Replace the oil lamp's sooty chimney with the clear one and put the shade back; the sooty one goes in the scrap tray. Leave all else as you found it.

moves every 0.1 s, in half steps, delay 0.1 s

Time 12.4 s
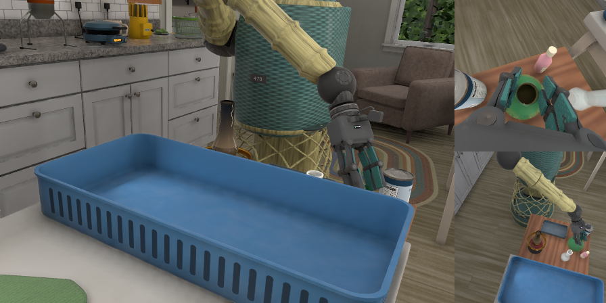C519 R579582446522579442407500463043e482469533

hold
hold
hold
hold
R500494504500500500511
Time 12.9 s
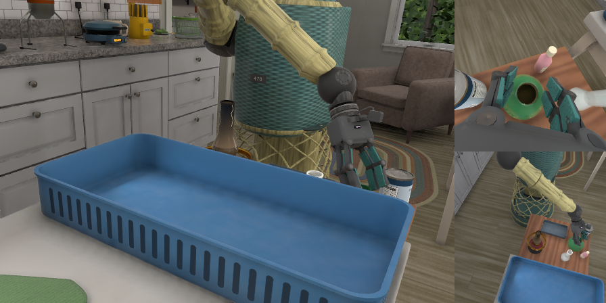C519 R579582446522579442407500463059e482469533

R498484510
R494462518500502500500
R485442526e477456527
R473426531500502500500e461446537
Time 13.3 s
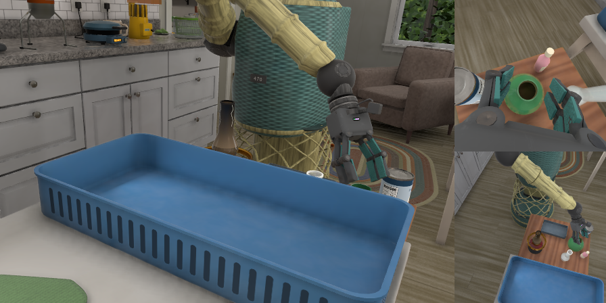C519 R578576449522579442407500464070e482465535

R459418535500502500500e453438545
R445420535500502500500e443438551
R433428534500502500500e437444555
R421438530500510500500e437450557
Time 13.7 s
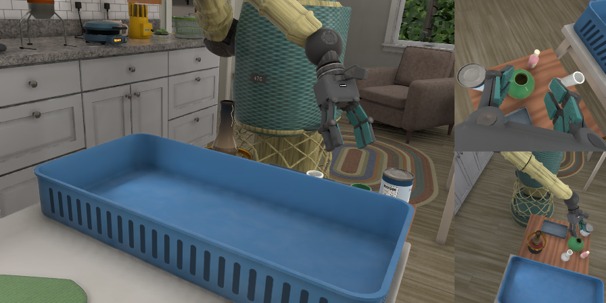C519 R568560456521578441406500465070e472453544

R413444526500516500500e443454557
R409452522502518500500e443458557
R406458520502516500500e443466555
R402464518502516500500e441472555
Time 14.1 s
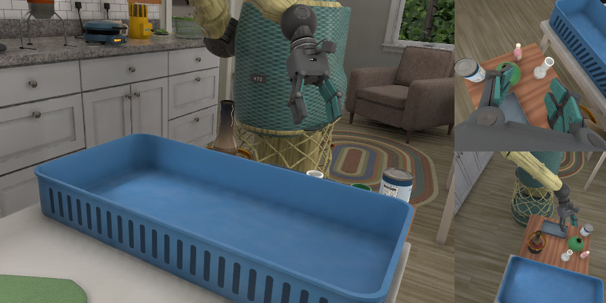C519 R550548462515578439403500476070e459443556

R400468518500516502500e439476555
R400470518500516502500e441478557
R400472518502516500500e445480557
R400474516502520500500e449482557
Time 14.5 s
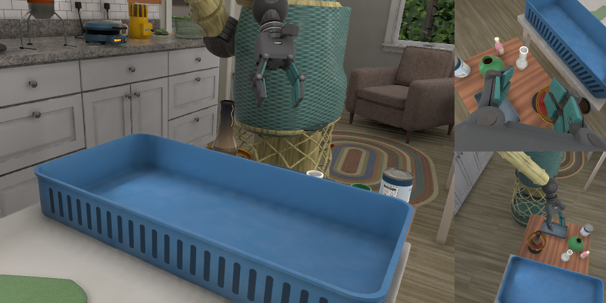C519 R529541467509578438401500487070e446437569

R400476514500520502500e455486553
R412484510500512502500e455494547
R424490506e455502539
R450502501e467508521
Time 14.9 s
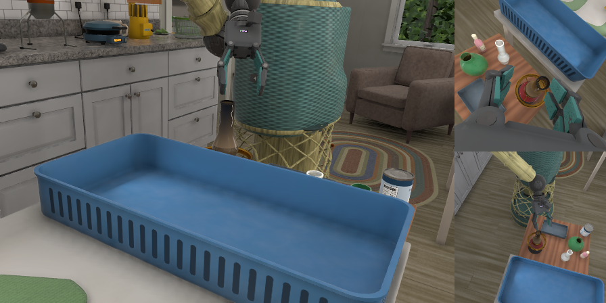C519 R509537470502578438400500497070e435435581

R472508497
R490508496
R498502498500502500500
hold
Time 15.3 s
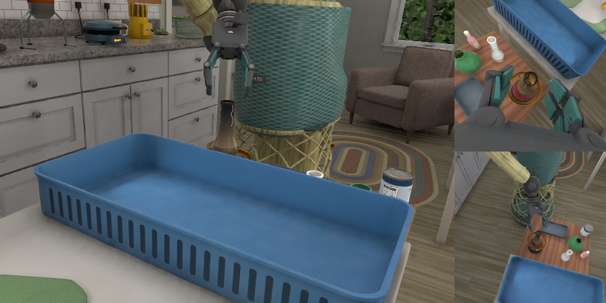C519 R503538470502578438400500497070e431436584

hold
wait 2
R500506498
R500512494
R500524488
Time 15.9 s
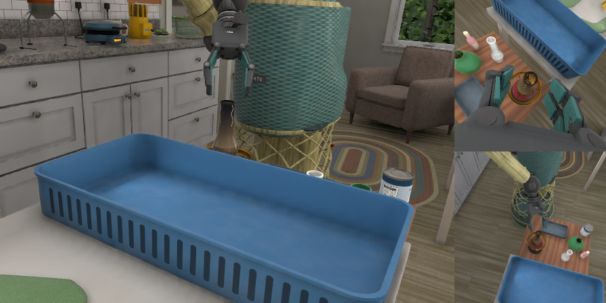C519 R503538470501578438400500498070e431436583

R500534482500500500492
R503546476e503526464
R503554474500500500482e503534458
R501552478e503530462
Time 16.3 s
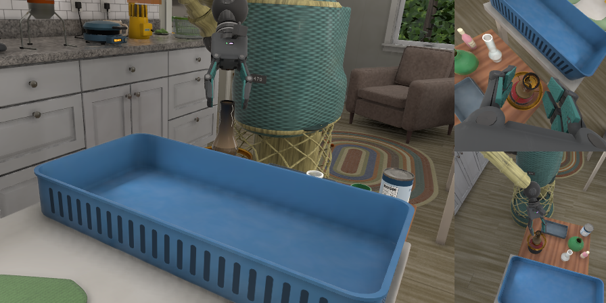C519 R504545466501578438400500498062e432440578

R500542482500500500495e503524470
R502526488e502518480
R500516492
R500506496
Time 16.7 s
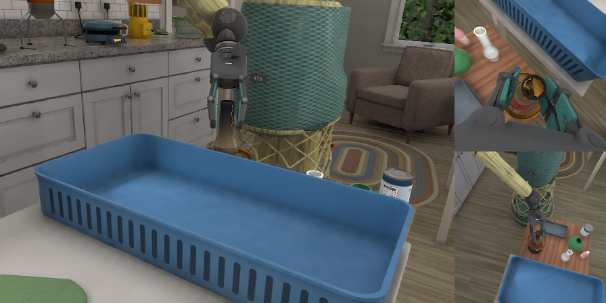C519 R504555462501579438400500498047e432445571

hold
hold
R500500502500500500477
hold
hold
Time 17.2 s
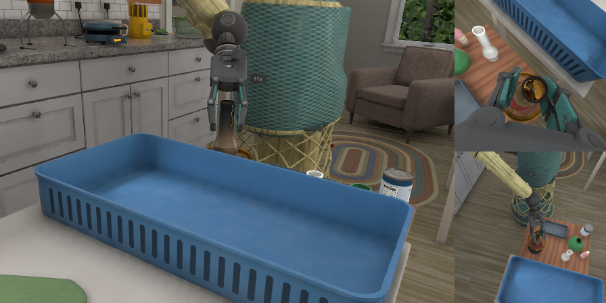C519 R504556462501578438400500498047e433446570

hold
hold
hold
hold
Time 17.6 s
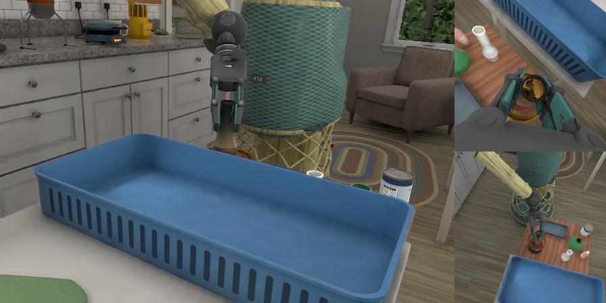C519 R504555462501578438400500498031e432446571

hold
R500492500
R500486500500500500490
R500474500
R500466500
R500468502
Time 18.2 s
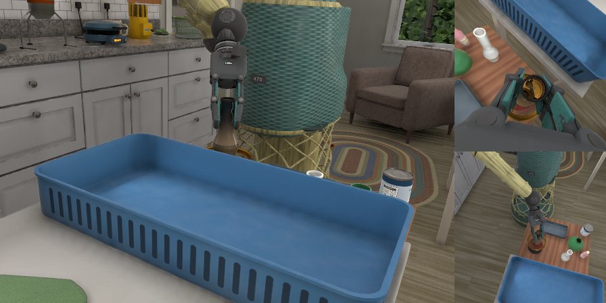C519 R503553462502579438400500498031e433445571

R502474504
Re496500502
R500498500
R500506498
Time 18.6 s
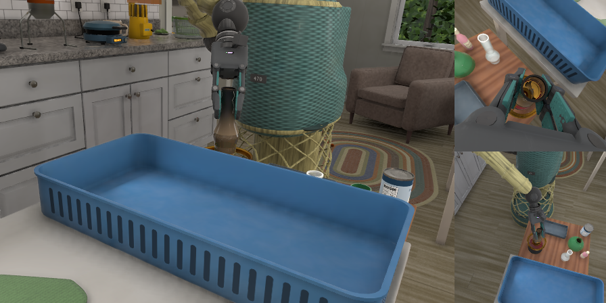C519 R504548462501578438400500498031e433442574

R500504498
hold
hold
R500488500
R504474502
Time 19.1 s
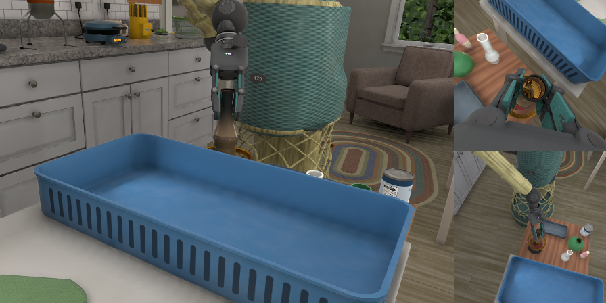C519 R503549462501578438400500498031e433443573

R518454510500498500500
R536446519500496500500
R563466533500490502500e520478510
R585496544500484502500e524490495
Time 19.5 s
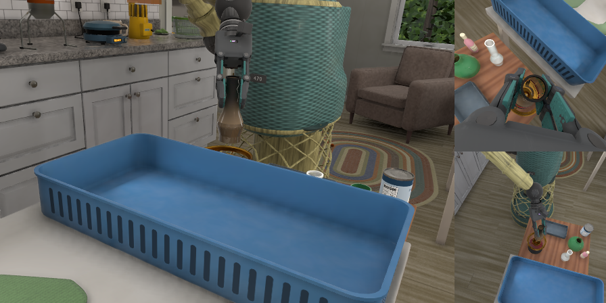C519 R507541464502578438400500497031e435438577

R593526548500482500500e530496481
R591538548500482498500e533502471
R589548548500482498500e533510463
R585554546502482500500e531518459
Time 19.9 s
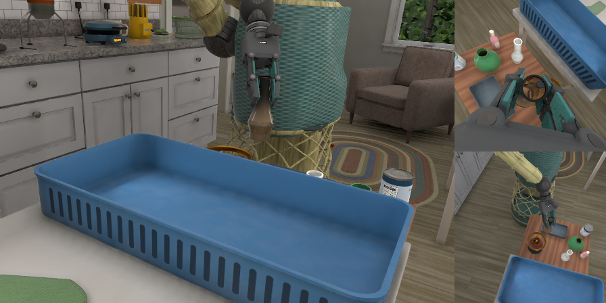C519 R526544473509578438401500485031e441436573

R583562544502482500500e531528451
R575566540500486500500e529536447
R559570531500490498500e525544445
R540566521e515546450
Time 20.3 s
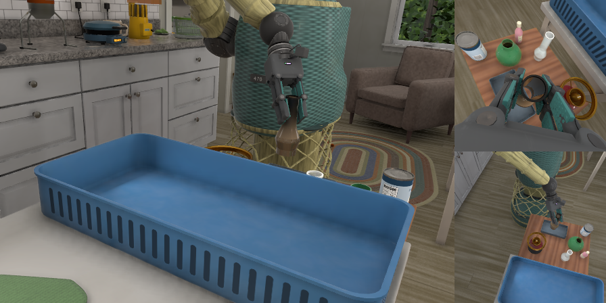C519 R544557482516579440404499473031e448442563

R522554513
R510536506
hold
R500502500
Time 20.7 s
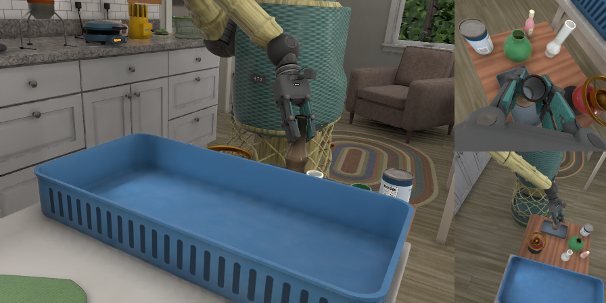C519 R550568485518578441404500471031e451450555

hold
R500500500
hold
R500510500
R500522500
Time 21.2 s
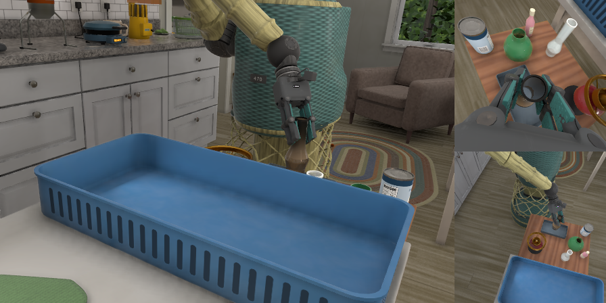C519 R550569485518578441404500471031e451450554

R500536500
R500544500e495540474
R500540500e493538476
R500530500
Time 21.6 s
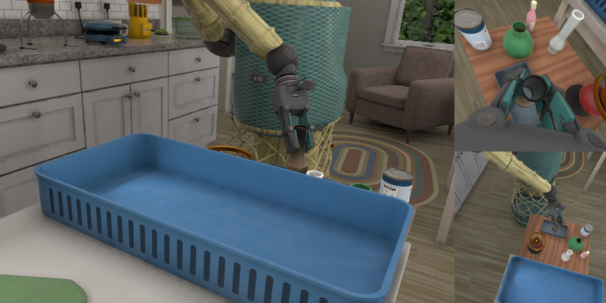C519 R550576485518578441404500471031e451455550

R500518502
R500512502
hold
hold
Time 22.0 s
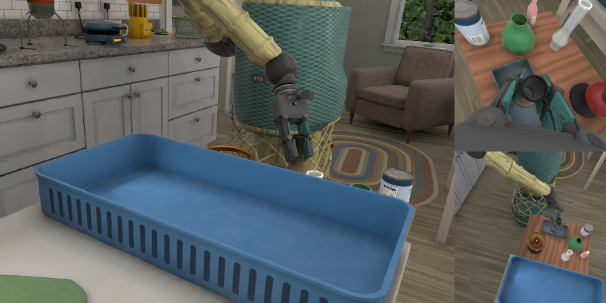C519 R550580485518578441404500471031e450460548

hold
R500500500
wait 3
R500500500500500500525
hold
hold
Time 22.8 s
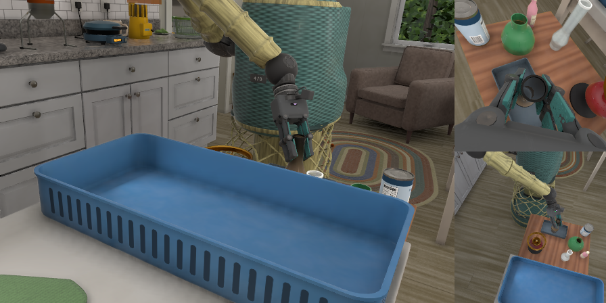C519 R549580485518579441404500471031e450459548

hold
hold
hold
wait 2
R500492504500500500514
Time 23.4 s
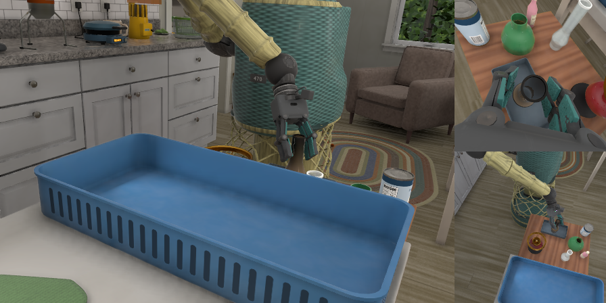C519 R549580485518579441404500471056e450459548

R498480508
R496458514
R496440510e497450536
R505436474498502500500e511454528
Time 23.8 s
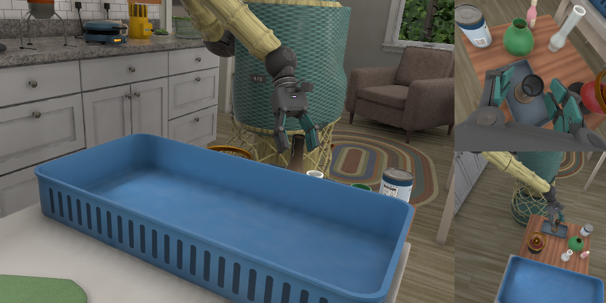C519 R549574487518578441404500471070e450455551

R514446434498504500500e532468511
R520464406498504500500e542486493
R516474398498504500500e538500483
R504480396498506500500e533510479
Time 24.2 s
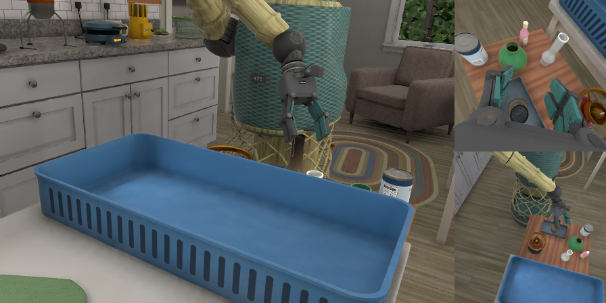C519 R551564472517578439404500473070e455448554

R494482394498506500500e525514479
R484482396498504500500e516518480
R476484399498504498500e508522480
R476494409496504498500e507528478
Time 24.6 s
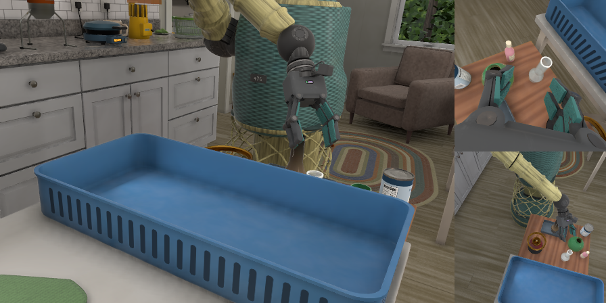C519 R549560450515577438403500477070e461450549

R480506422496504500500e507532476
R487516450e507528478
R495516474e504518486
R500510490
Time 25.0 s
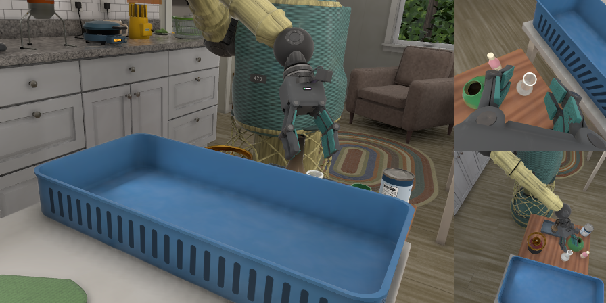C519 R545561436514576437402500479070e462456545

hold
R500500500
hold
hold
R500506498
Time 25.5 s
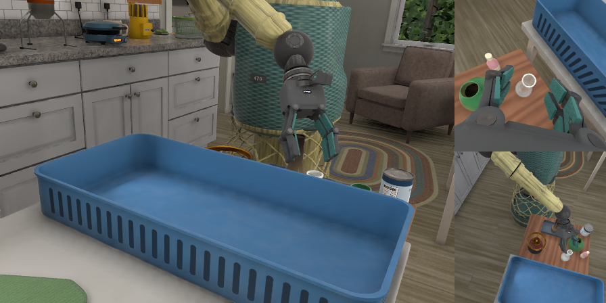C519 R545562435514576437402500479070e463458544

R502514496
R504526492
R504538486500500500492
R504550480e509540474
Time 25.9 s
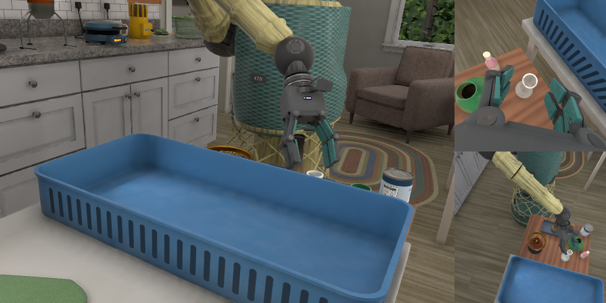C519 R546566434514576437402500479070e464459542

R505558476500500500481e509546472
R505554478e513542474
R504542482500500500495e510534480
R504528490
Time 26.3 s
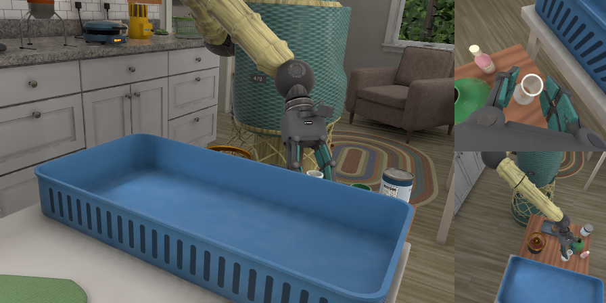C519 R547577429514576437402500479048e466468537

R502518494
hold
R500502498
hold
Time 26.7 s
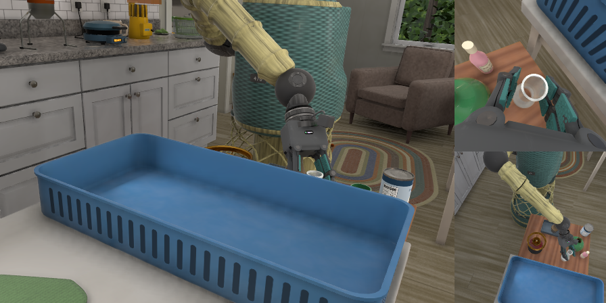C519 R547581428514576437402500479047e467471535

R500500500500500500477
hold
hold
hold
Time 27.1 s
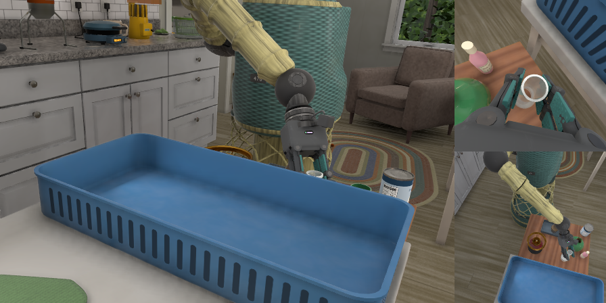C519 R547581428514576437402500479031e467471535

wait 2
R500488500500502500490
R500474502
R498450504e492472516
R492430508e483460526
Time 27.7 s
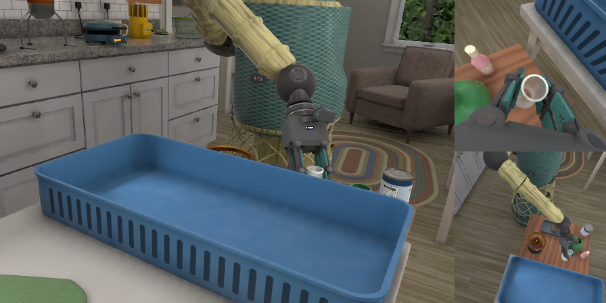C519 R547577428513576437402500480031e468469535

R478414515e473446537
R465408525500502500500e463440547
R449412537500506500500e455438553
R439424545500508500500e451440559
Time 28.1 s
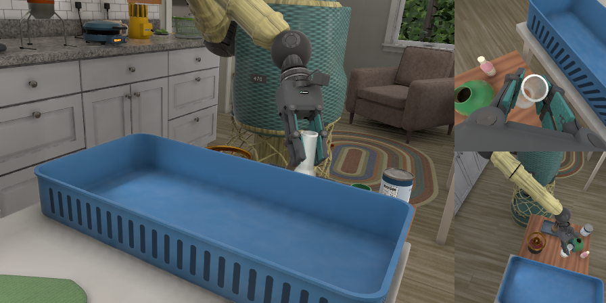C519 R542559432512576436402500481031e463459543

R431436550500510500500e449444563
R425446556500512500500e444448565
R419454560502512500500e442454567
R417464560502512500500e444460569
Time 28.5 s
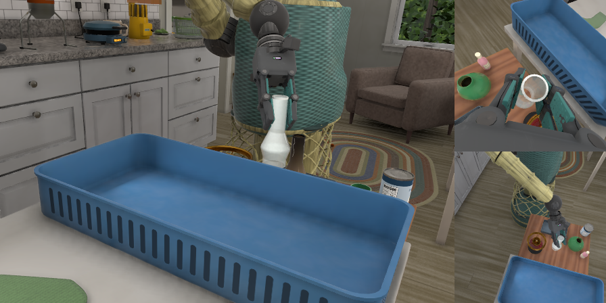C519 R527546444508576435401500488031e451447557

R415472562502512500500e444464571
R417480560500512502500e446470567
R427500552500508502500e453484551
R441522543502506500500e459500535
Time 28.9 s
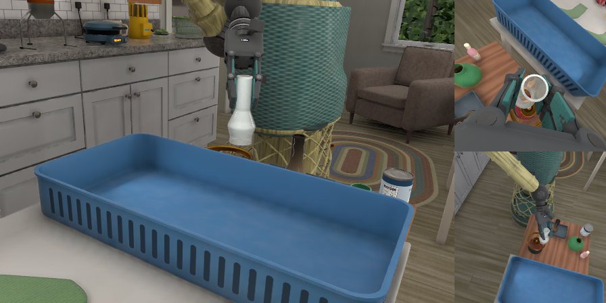C519 R510540457502576435400500496031e440439572

R465530523e476508513
R486526510e490510498
R500514502
R502506500
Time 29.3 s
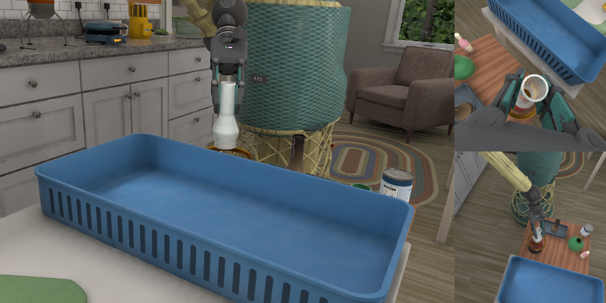C519 R503546462501576435400500498031e434440576

hold
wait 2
R500502500
R500508498
R500510498
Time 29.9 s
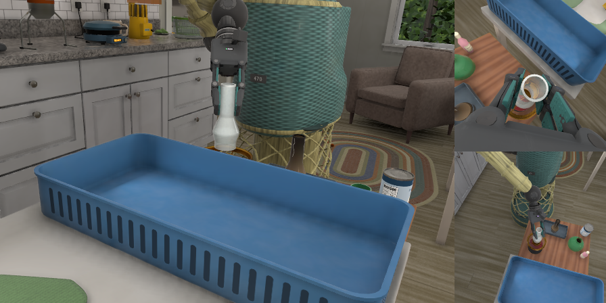C519 R503546462501576435400500498031e434440575

R500510500
R500510500
R500512500
R500512500
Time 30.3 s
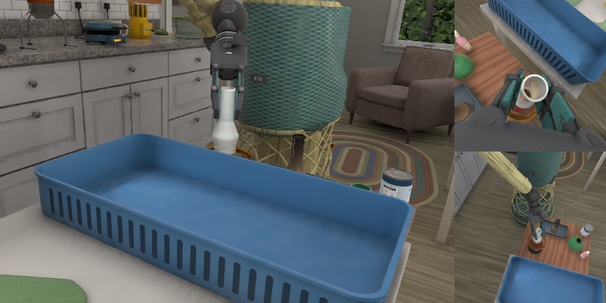C519 R503548462501576435400500498031e434441574

R500510500
R500508500
R500510500
R500510500
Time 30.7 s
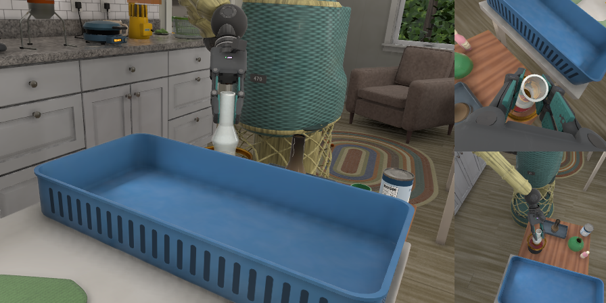C519 R503551461501576435400500498031e434442573

R500510500
R502510500
R502512500e494512492
R500512500
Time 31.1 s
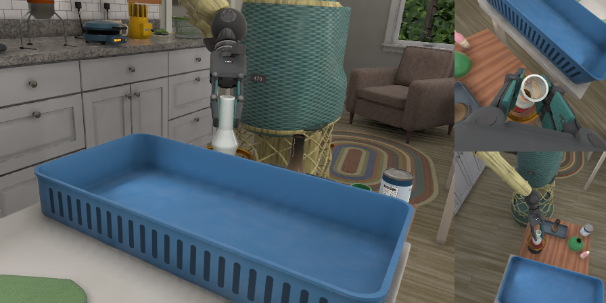C519 R503553461501576435400500498031e434443572

R500512500
R500512500
R500514500
hold
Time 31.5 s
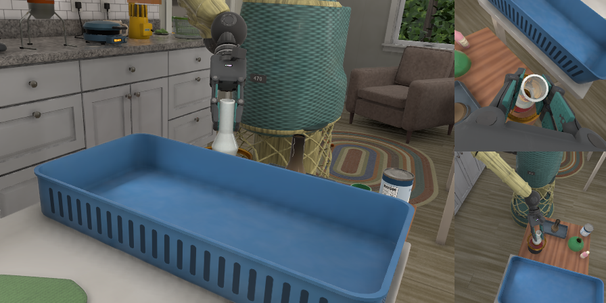C519 R503555462501576435400500498031e433445571

hold
R500500500
hold
hold
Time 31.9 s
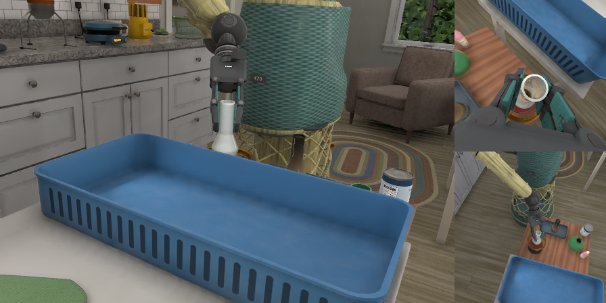C519 R503555462501576435400500498031e433445571

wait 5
R500500500500500500525
hold
hold
hold
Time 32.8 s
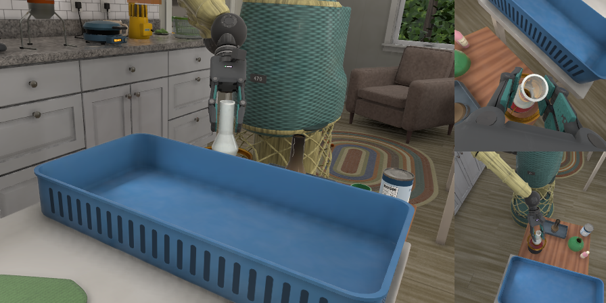C519 R503556462501576435400500498052e433445571

hold
hold
R500492504500500500519
R500482510
R501458522500498500500
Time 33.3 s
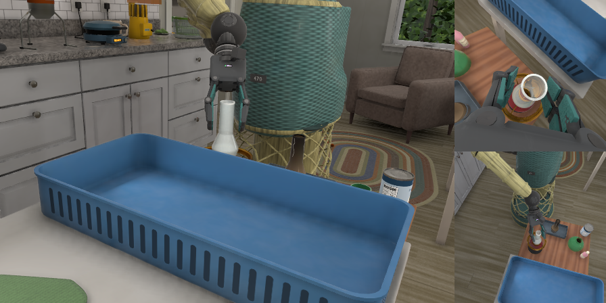C519 R503554462501576435400500498061e433444571

R503438532e497460548
R517420540500498500500e503452556
R535420541502496500500e513452548
R567450534502490502500e528466519
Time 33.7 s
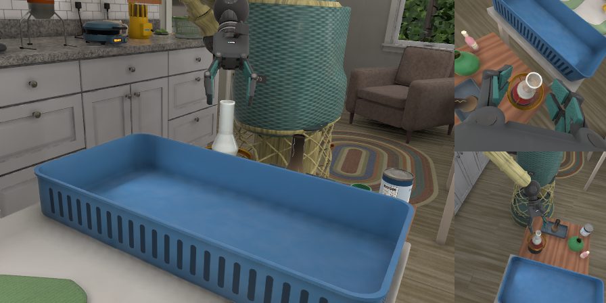C519 R506541469503576435400500497075e433436580

R592490520502484502500e540486481
R602526502502484500500e551504451
R602542492502486500500e558516435
R600548486502486500500e560524431
